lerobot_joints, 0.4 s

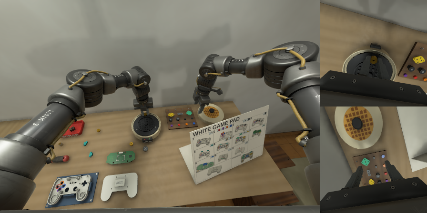R joints 98 19 -123 73 -63 14 49, 636 -258 133, 0 0 -100, -99 -11 0, 64. L joints 84 2 -108 52 -71 6 149, 636 73 80, -1 0 -100, 10 -99 0, 19. Torso joints 805. Base. Camera 156 -29 702, 65 1 -76, -1 -100 -2
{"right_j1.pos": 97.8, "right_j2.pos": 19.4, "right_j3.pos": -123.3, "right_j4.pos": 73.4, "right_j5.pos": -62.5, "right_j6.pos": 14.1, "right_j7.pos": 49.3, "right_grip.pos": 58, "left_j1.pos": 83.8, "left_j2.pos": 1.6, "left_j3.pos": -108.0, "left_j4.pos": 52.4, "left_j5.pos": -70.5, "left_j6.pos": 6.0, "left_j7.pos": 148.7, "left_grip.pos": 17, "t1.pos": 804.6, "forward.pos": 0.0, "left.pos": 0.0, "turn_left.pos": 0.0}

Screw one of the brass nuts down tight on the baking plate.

{"right_j1.pos": 97.7, "right_j2.pos": 19.2, "right_j3.pos": -123.4, "right_j4.pos": 73.0, "right_j5.pos": -62.6, "right_j6.pos": 14.3, "right_j7.pos": 49.2, "right_grip.pos": 58, "left_j1.pos": 83.3, "left_j2.pos": 1.5, "left_j3.pos": -108.3, "left_j4.pos": 51.7, "left_j5.pos": -70.3, "left_j6.pos": 6.0, "left_j7.pos": 148.3, "left_grip.pos": 0, "t1.pos": 804.6, "forward.pos": 0.0, "left.pos": -0.1, "turn_left.pos": 0.0}
